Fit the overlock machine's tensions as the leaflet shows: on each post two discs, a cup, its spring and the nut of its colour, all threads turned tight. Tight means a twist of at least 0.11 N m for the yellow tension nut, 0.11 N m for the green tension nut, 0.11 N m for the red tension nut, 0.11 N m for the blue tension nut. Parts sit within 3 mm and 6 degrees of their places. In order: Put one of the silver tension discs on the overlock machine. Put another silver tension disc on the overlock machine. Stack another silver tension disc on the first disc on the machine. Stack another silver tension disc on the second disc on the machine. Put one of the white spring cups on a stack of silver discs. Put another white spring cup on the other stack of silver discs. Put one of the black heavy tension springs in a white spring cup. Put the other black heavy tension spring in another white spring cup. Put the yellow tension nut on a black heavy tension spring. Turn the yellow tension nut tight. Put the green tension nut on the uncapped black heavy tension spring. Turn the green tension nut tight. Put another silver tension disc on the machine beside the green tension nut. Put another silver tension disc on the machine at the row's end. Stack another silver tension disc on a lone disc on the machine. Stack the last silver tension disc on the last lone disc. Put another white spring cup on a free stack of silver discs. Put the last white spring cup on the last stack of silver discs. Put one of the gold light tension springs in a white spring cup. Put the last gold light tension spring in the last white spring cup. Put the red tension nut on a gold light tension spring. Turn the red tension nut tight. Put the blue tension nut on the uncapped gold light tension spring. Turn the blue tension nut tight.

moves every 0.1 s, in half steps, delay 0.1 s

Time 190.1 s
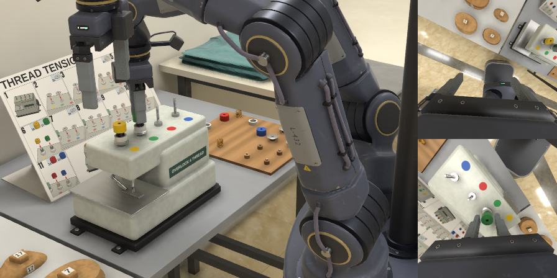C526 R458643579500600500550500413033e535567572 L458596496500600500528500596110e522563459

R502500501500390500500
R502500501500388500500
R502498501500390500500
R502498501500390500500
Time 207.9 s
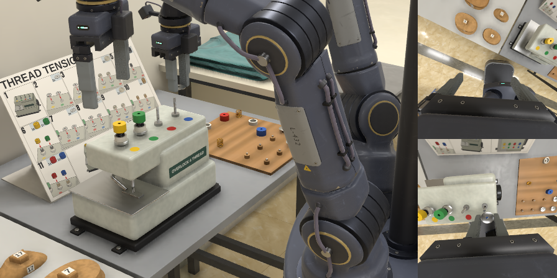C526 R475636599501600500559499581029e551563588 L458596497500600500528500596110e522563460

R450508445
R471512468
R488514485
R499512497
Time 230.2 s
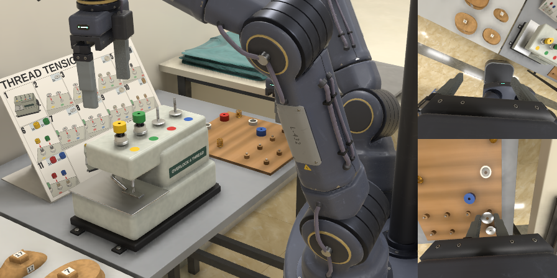C526 R541685671500600500559500581029e554571613 L458595497500600500528500596110e522563460

R453438425
R450438422
R451440424
R450440422
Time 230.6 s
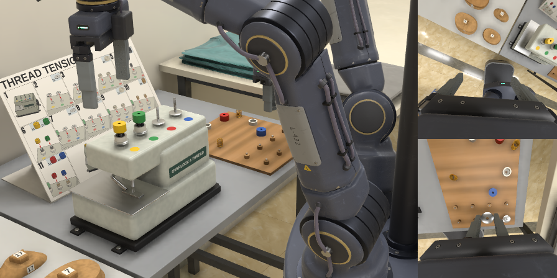C526 R530670654500600500559500581029e564563602 L458596497500600500528500596110e522563460

R449440419
R450440422
R448438421
R450440422
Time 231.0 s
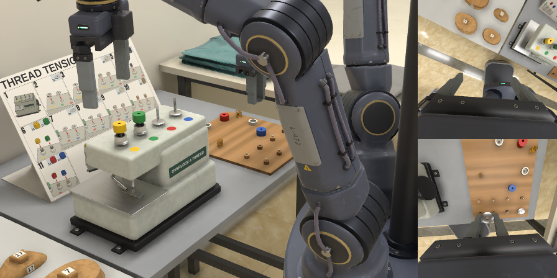C526 R520659640500600500559500581029e576562599 L458596497500600500528500596110e522563460

R448442421
R444444422
R437448421
R434456424
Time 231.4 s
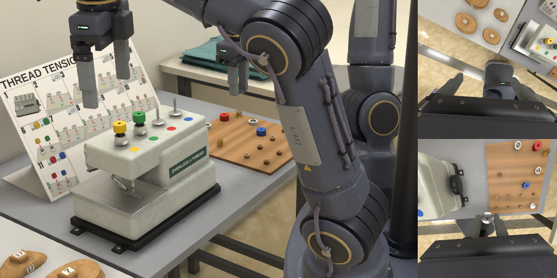C526 R507646622501600500559499581029e577562598 L458596497500600500528500596110e522563460

R430460425
R425464425
R421472430e433496456
R418478433
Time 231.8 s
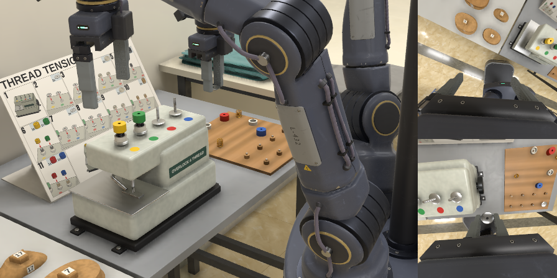C526 R493639608501600500559499581029e565560592 L458596497500600500528500596110e522563460

R414484434499500502500
R415490441
R423498450
R436506459
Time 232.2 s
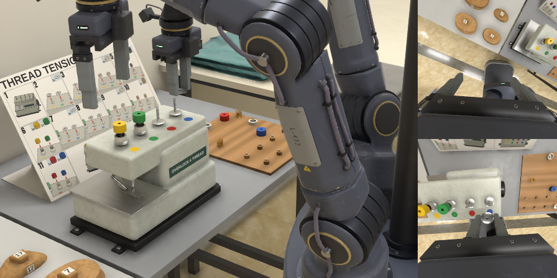C526 R473637594501600500559500581029e549562583 L458596496500600500528500596110e522563460

R462514475
R486516491
R498512499
R500506500
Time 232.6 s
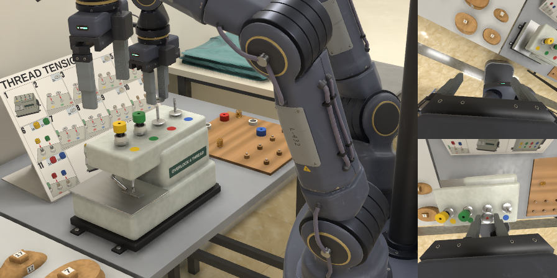C526 R467640591500600500559500581029e544564580 L458596496500600500528500596110e522563460

hold
hold
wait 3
R504500501
hold
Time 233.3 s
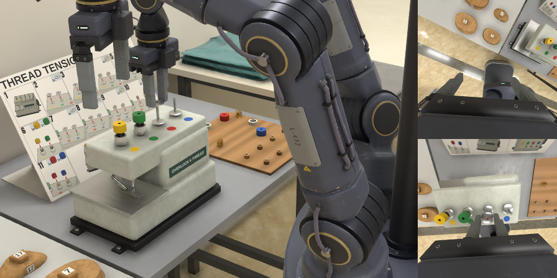C526 R467640591500600500559500581029e543564580 L458596496500600500528500596110e522563460

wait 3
R502500501
R502502501
R502506501
R500510500
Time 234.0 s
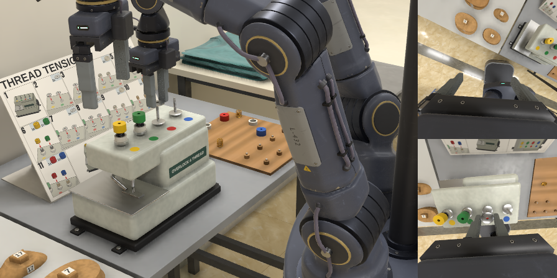C526 R467641591500600500559500581029e543564580 L458596496500600500528500596110e522563460

R500510500
R502510501
R503510499
R503510499
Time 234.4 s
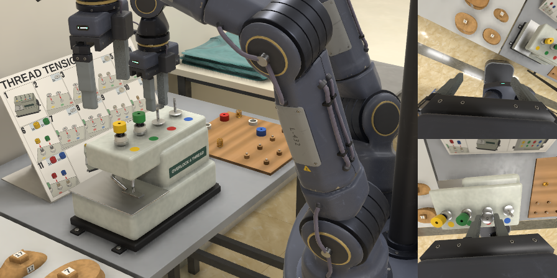C526 R467643591500600500559500581029e543564580 L458596496500600500528500596110e522563460

R502510501
R502510501
R502510501
R502510501
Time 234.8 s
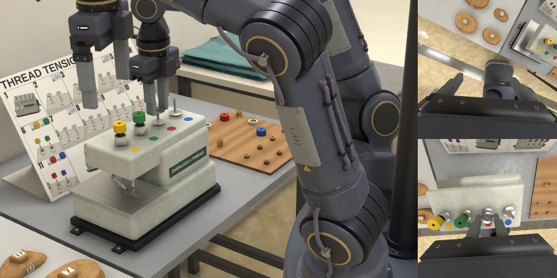C526 R467645591500600500559500581029e542565580 L458596496500600500528500596110e522563460

R502512501
R503512499
R503510499
R502508501
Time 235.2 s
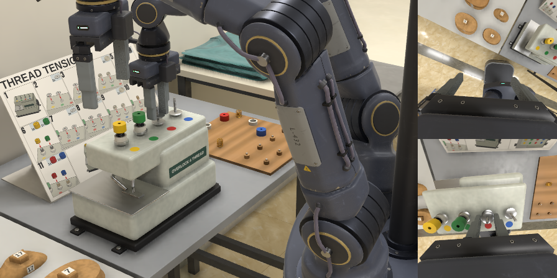C526 R467648591500600500559500581029e541565580 L458596496500600500528500596110e522563460

R502510501
R502510501500500500511
hold
hold
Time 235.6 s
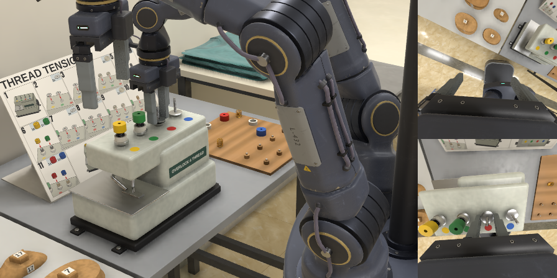C526 R467650591500600500559500581029e540565580 L458596496500600500528500596110e522563460

hold
hold
hold
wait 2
R503488499
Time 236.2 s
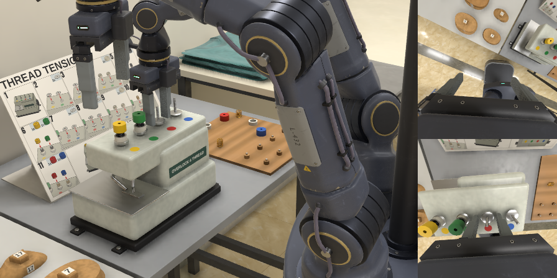C526 R467650591500600500559500581040e541565580 L458596496500600500528500596110e522563460

R503472499
R504444501
R512428509
R539442532
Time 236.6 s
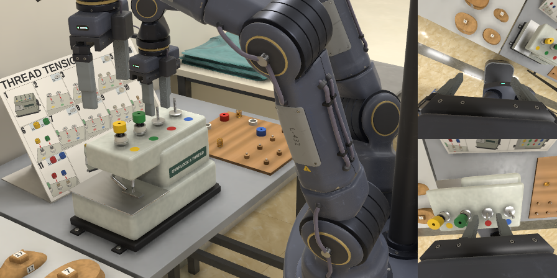C526 R469639592500600500559500581040e544564581 L458596496500600500528500596110e522563460

R568472557
R585494570
R588506573
R589516576
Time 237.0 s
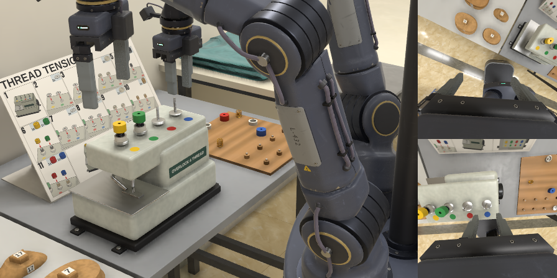C526 R486638607500600500559500581040e559561589 L458596497500600500528500596110e522563460

R588522573
R587528571
R587532571
R584538572
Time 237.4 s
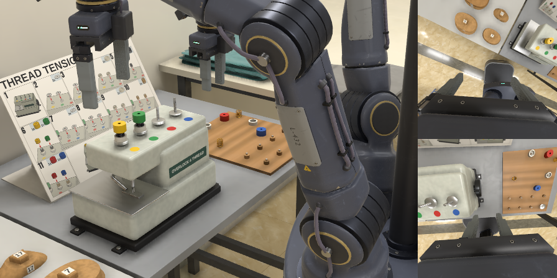C526 R502643620500600500559500581040e573561597 L458596497500600500528500596110e522563460

R581544569
R580548566
R577550563
R575554562
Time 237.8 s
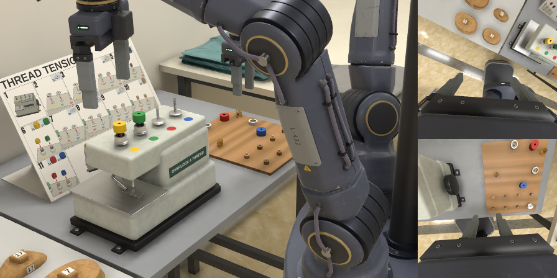C526 R520655636500600499559501581040e581563600 L458596497500600500528500596110e522563460

R577556563
R577556563
R577556563
R578556565e444498501
